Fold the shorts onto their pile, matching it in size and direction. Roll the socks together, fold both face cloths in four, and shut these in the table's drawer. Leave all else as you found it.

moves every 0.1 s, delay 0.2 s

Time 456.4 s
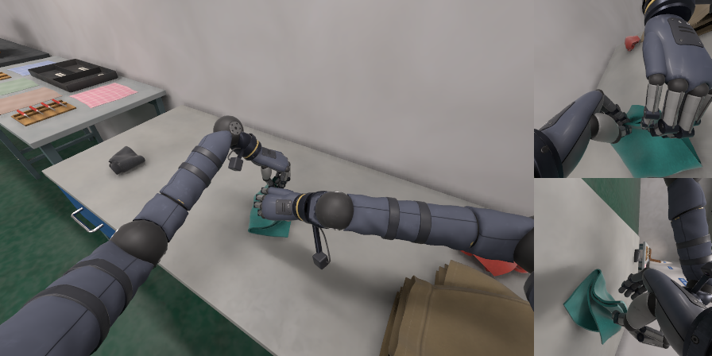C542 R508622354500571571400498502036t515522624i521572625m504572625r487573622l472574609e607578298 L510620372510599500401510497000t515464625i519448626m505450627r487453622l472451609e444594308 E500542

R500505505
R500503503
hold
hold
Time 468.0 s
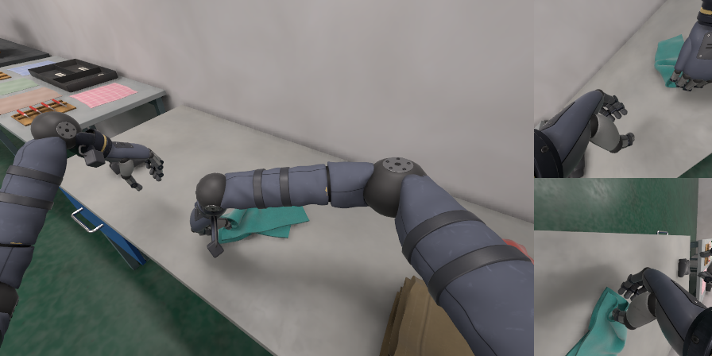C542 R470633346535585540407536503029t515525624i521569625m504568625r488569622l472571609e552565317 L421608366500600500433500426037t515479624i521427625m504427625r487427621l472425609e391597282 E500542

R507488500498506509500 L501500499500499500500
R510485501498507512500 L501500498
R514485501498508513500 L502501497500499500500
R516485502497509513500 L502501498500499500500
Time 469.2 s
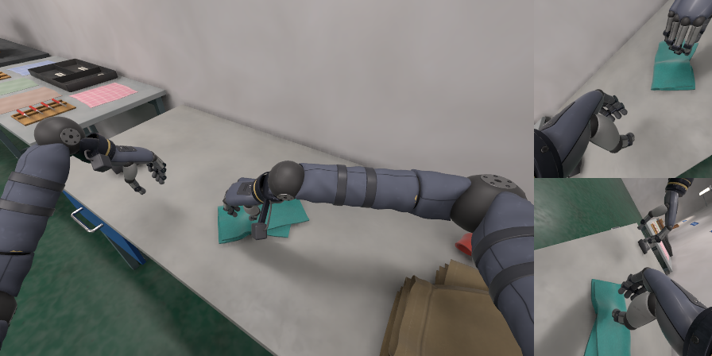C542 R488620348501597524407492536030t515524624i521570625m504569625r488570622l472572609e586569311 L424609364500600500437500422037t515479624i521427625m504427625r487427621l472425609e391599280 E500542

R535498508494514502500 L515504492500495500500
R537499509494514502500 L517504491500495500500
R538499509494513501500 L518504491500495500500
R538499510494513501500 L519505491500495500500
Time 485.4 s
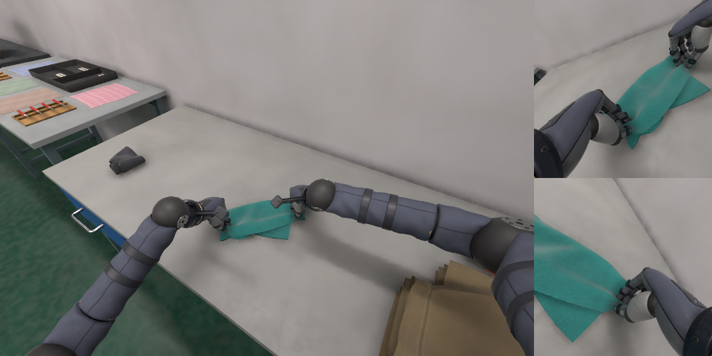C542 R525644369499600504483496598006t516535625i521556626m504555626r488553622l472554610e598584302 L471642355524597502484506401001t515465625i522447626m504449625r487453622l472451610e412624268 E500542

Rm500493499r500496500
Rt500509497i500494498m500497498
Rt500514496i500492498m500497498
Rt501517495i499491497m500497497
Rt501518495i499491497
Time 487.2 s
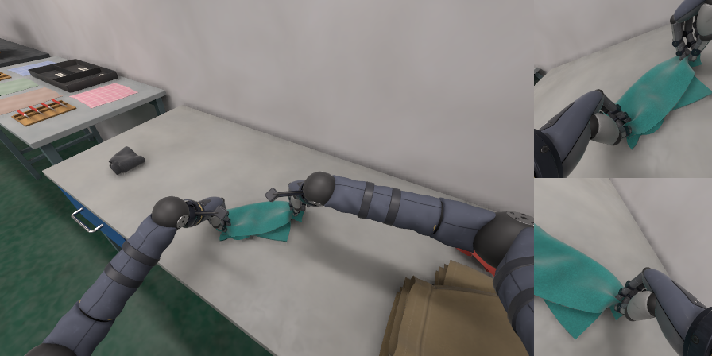C542 R523636366500600502487498599002t515537625i521554626m503553626r488547622l473549609e598581302 L471642355524597502484506401001t515465625i522447626m504449625r487453622l472451610e412624268 E500542

R499500500500500500500
hold
hold
R499498498
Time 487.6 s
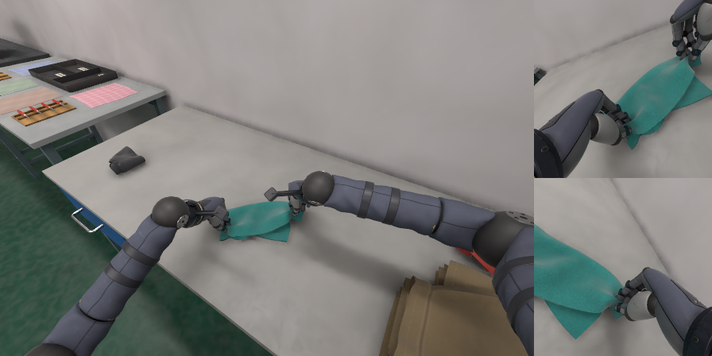C542 R523636365500600502487498599002t515537625i521554626m503553626r488547622l473549609e598581303 L471642355524597502484506401001t515465625i522447626m504449625r487453622l472451610e412624268 E500542

R498497496
R496495494501501500500
R494494492
R493496490501501500500
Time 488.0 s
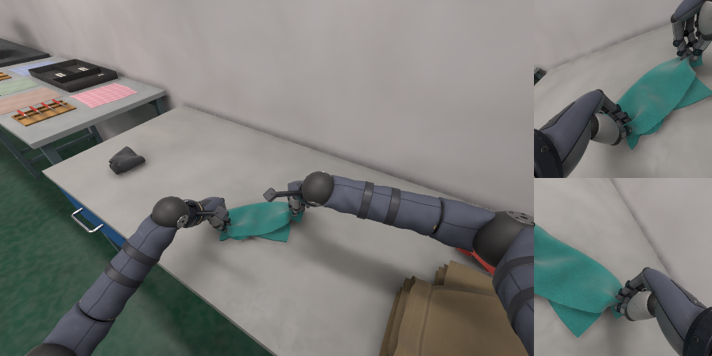C542 R522635364500600502488498599002t515537625i521554626m503553626r488547622l473549609e598581303 L471642355524597502484506401001t515465625i522447626m504449625r487453622l472451610e412624268 E500542

R492498490
R492501490500501500500
R493503490
R494505490500501500500e497501502
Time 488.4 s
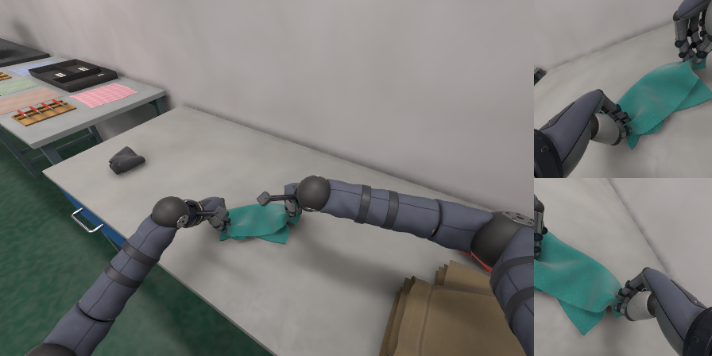C542 R519633360500600503489497599002t515537625i521554626m503554626r488547622l473549609e597582303 L471642355524597502484506401001t515465625i522447626m504449625r487453622l472451610e412624268 E500542

R494506490
R495505493
R497504495
R499503497
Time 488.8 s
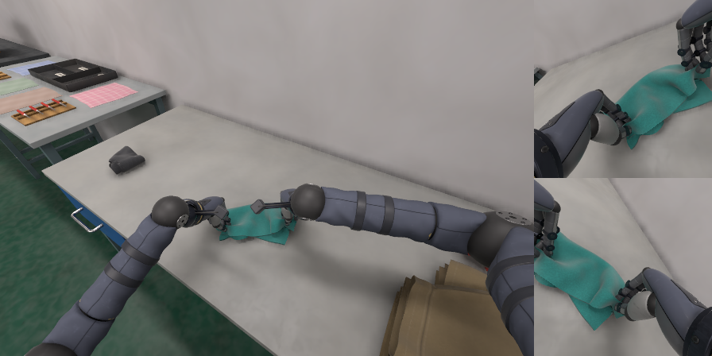C542 R516635356500600503490497599002t515537625i521554626m503554626r488547622l473549609e596582303 L471641355524597502484506401001t515465625i522447626m504449625r487453622l472451610e412624268 E500542

hold
hold
R500499501500501500500
hold
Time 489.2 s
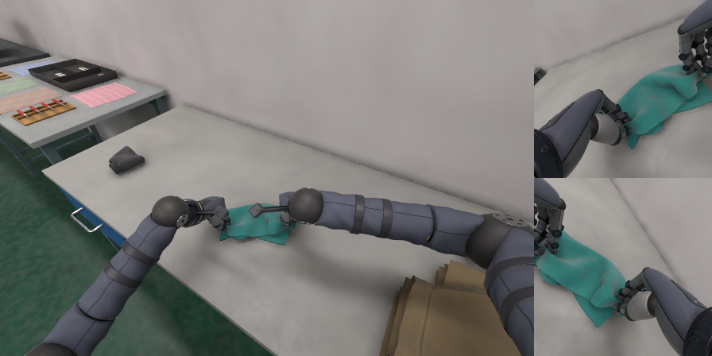C542 R515636355500600503490497599002t515537625i521554626m503554626r488547622l473549609e596583303 L471641355524597502484506401001t515465625i522447626m504449625r487453622l472451610e412624268 E500542

hold
R500500500
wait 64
R498500498 L500499500501500499500
R495500497500501500500 L499499500501501498500
R493501496500503499500 L499499499500502498500
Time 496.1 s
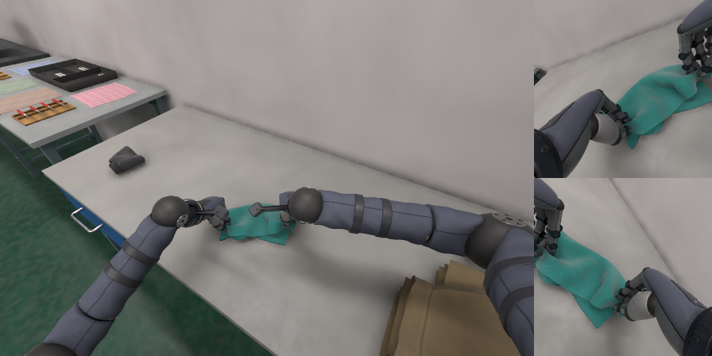C542 R515636355500600503491497600002t515537625i521554626m503554626r488547622l473549609e595583303 L471641355525597502484506401001t515465625i522447626m504449625r487453622l472451610e412624268 E500542

R492502495499504499500 L498499500501502497500
R491503494499504500500 L498499500501502496500
R492504494500505500500 L499499500501502496500
R494507495500505500500 L499499500501503496500
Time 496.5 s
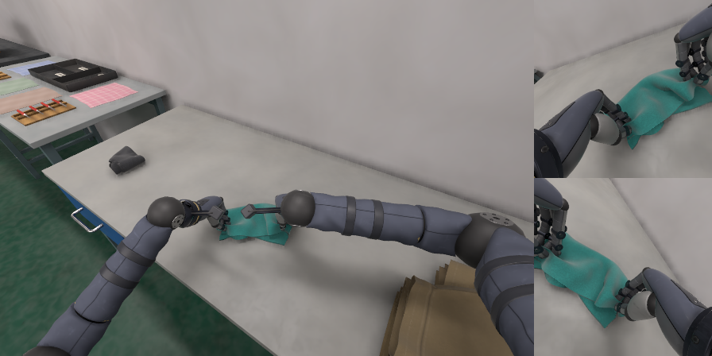C542 R512637353500600502495498600002t515537625i521554626m503554626r488547622l473549609e592585304 L470641355529596503482508402001t515465625i522447626m504449625r487453622l472451610e411624267 E500542

R496509496500504500500 L499500500501502496500
R498508498 L500500500501502497500
R499506499500501500500
hold
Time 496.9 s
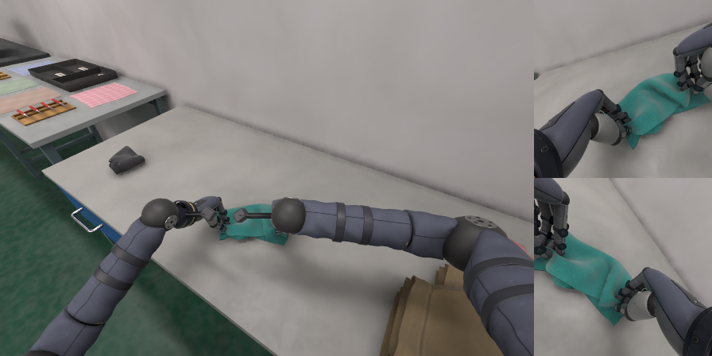C542 R510640351501600502502497600002t515537625i521554626m503554626r488547622l473549609e588587305 L470640355534594503479511403001t515465625i522447626m504449625r487453622l472451610e409623265 E500542

hold
R500501500
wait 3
R500503500500501500500
R500505500
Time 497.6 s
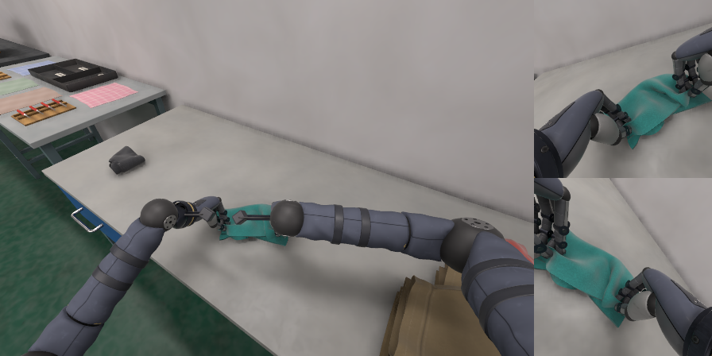C542 R510641351501600503503497600002t515537625i521554626m503553626r488547622l473549609e588588305 L470640355535594503478511403001t515465625i522447626m504449625r487453622l472451610e409623265 E500542

R500504499
hold
hold
R500504501i499491497
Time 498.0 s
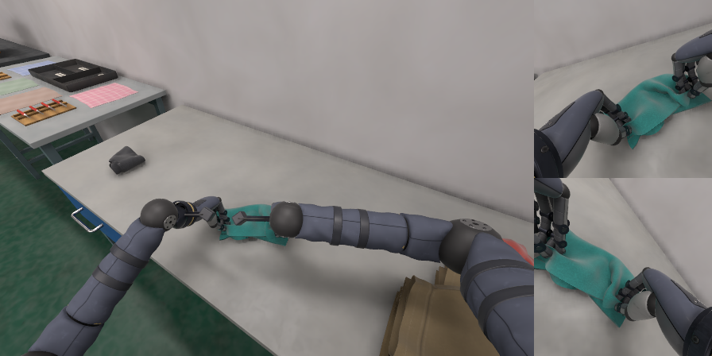C542 R510642351500600503504497600002t515537625i521554626m503553626r488547622l473549609e587589305 L470640355535594503478511403001t515465625i522447626m504449625r487453622l472451610e409623265 E500542

R500505501499500501500t501509497i500498499m501501499r499507501l498506501
R501505500t500494499i500511500m500512500r499516501l497518501
Rt500484499i500514499m501516499r499528502l499525500
Rt500481499i500520499m500516500r501520499l501520499
Rt500486500i500520500m500517501r502513498
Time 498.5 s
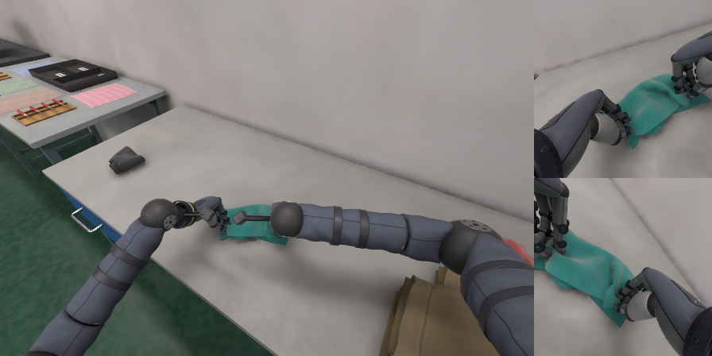C542 R509642351499600502504498600004t515537625i521555626m504556625r487553622l471556610e588589305 L470640355535594503478511403001t515465625i522447626m504449625r487453622l472451610e409623265 E500542

Rt500495500i499517500m500514501r501507498l502504499
Ri499512500m500511500r500502500
hold
Rm500503501
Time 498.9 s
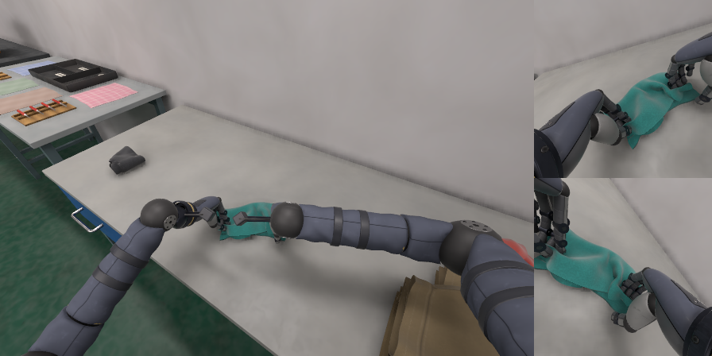C542 R509643351499600502504498600039t515519624i521573625m504573625r488574621l472576610e588590305 L470640355535594503478511403001t515465625i522447626m504449625r487453622l472451610e409623265 E500542

R501502501i500501501m500501501r500498500
Ri500500501m500499502
Ri500499501
Ri501498501m500498501r499498500
Ri501498501m501498501
Rt500504500i500497500m500496500r500495500l500496500
R500503501i500494500m500494500r500495500l500495500
R500503502499499499500t500504500m500494500l500495500
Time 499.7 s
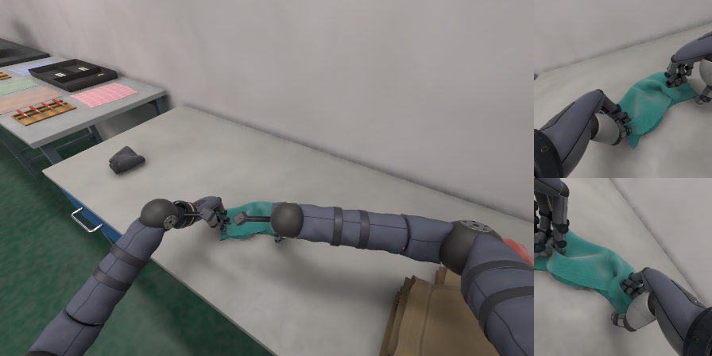C542 R510642351499600503504497600044t515519624i521578626m504578626r487574622l473577609e588589305 L470640355535594503478511403001t515465625i522447626m504449625r487453622l472451610e409623265 E500542

R500502503t500504500i500494500m500494500r500498500
R501503502t500499500i500499500m500499500r500498500l500497500
R501503502t500505499i500496499m500498499r500497500l500497500
R500503502t500501500i500497500m500497500r500501500l500501500
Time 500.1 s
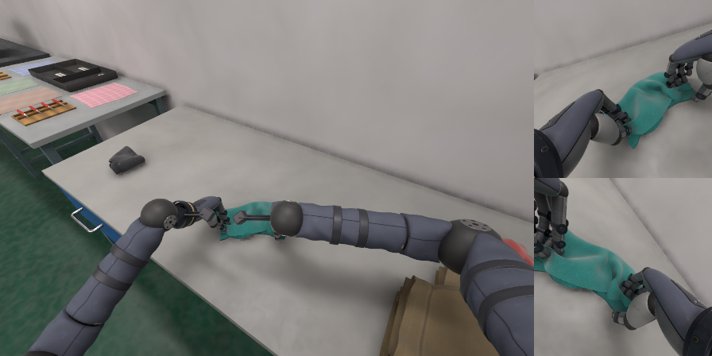C542 R510642352500600503503497600035t515523624i521573626m504573626r487569622l473571609e587589305 L470640355535594503478511403001t515465625i522447626m504449625r487453622l472451610e409623265 E500542

Rt500504500i500497500m500499500r500498500l500498500
Rt501507499i500496500m500498500r500498500
Rt501512497i500493498m500497499r500496500l500496500
Rt500509498i500494499l500497500
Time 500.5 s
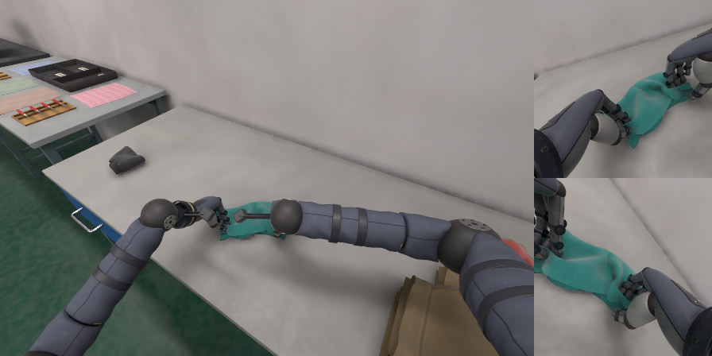C542 R510642353500600503503497600028t515526624i521569625m504569625r487567622l473570609e587589305 L470640355535594503478511403001t515465625i522447626m504449625r487453622l472451610e409623265 E500542

Rt500503499i500497499m500498500r500497500l500497500
R501502499t499497501i500499500
Rt499495501i500500501m500500501
R500503499501500500500t499495502i500501501l500499500
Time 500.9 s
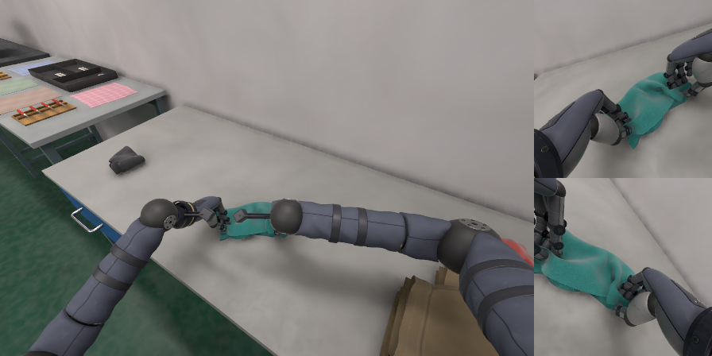C542 R510643353500600503503497600014t516536622i521565624m504566624r487564622l473565609e587589305 L470640355535594503478511403001t515465625i522447626m504449625r487453622l472451610e409623265 E500542

R500503499503501500500r500499500
R501503499504501500500r500498500l500499500
R501504499503500500500i500500501m500499501l500498500e501499500
Rr500498500e500498500
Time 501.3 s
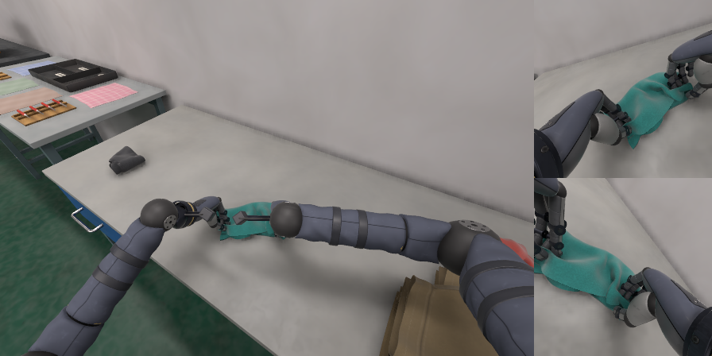C542 R509643353500600505503495600020t515530624i521565625m504566625r487563622l472564609e587590305 L470640355535594503478511403001t515465625i522447626m504449625r487453622l472451610e409623265 E500542

hold
Rt500501500i500499500m500499500r500498500l500499500
Rt500502500l500499500
Rt500503499i500499499m500498499
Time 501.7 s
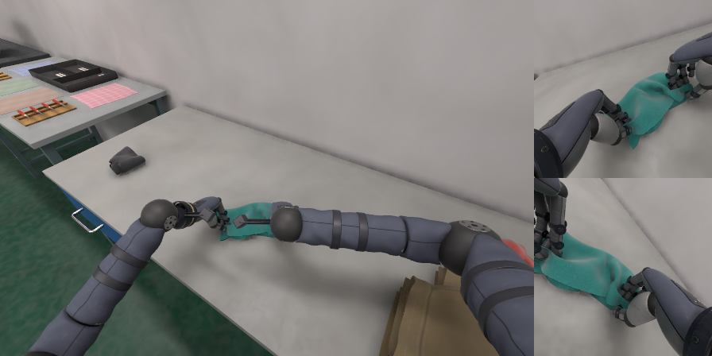C542 R510643353500600509503491600020t515530624i521564626m504565625r487560622l472562609e587590305 L470641355535594503478511403001t515465625i522447626m504449625r487453622l472451610e409624265 E500542

Rt501508498i500496499m500497499r501498500l500499500
R500503500t501510497i500495498m500496499
Ri500495499
R500503500
hold
R501503500
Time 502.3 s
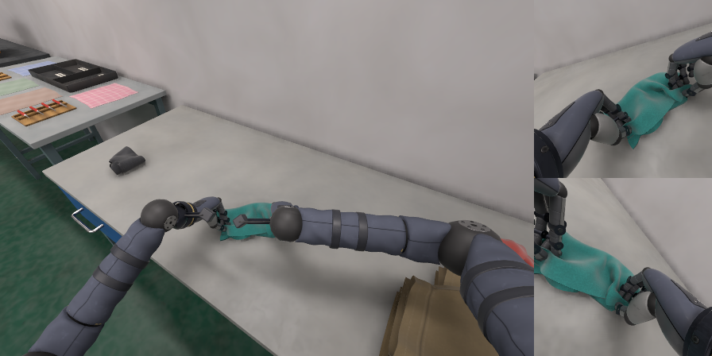C542 R510643353500600509504491600009t516537622i521561624m504562624r488558622l472560609e587590305 L470641355535594503478511403001t515465625i522447626m504449625r487453622l472451610e409624265 E500542

Rl500499500
hold
R500503500
hold
hold
R501503500
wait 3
R502500500t500506498i500496499m500499500
R504497500500500499500t500507498
R507493500m500498500
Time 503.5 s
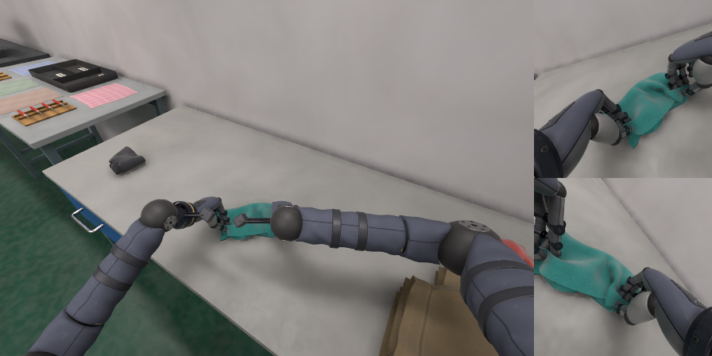C542 R510643354500600508503492600006t516539622i521560624m504561624r488558622l472559609e587590305 L470641355535594503478511403001t515465625i522447626m504449625r487453622l472451610e409624265 E500542

R509490500i499496499r500499500
R510490500499497500500t500506498m500498500l500499500
R512492500498495500500r500498500
R513494501498495500500i500495499
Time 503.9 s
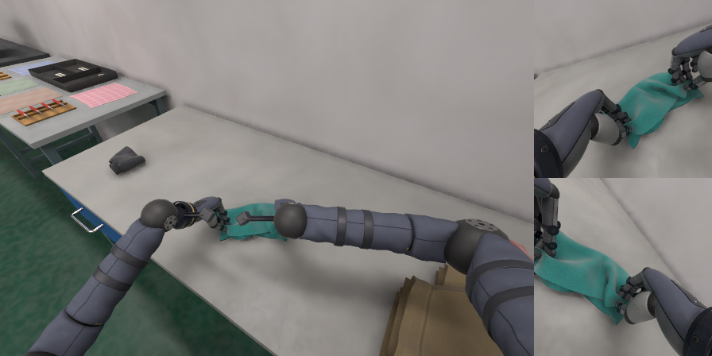C542 R512640354501600508503492600003t516541622i521559624m504560624r488558622l472559609e590588304 L470641355535594503478511403001t515465625i522447626m504449625r487453622l472451610e409624265 E500542

R513495501498495500500m500498500l500499500
R510497500499495500500t500507498
R507499500
R504500500499499500500i500495498m500498499r500499500l500499500
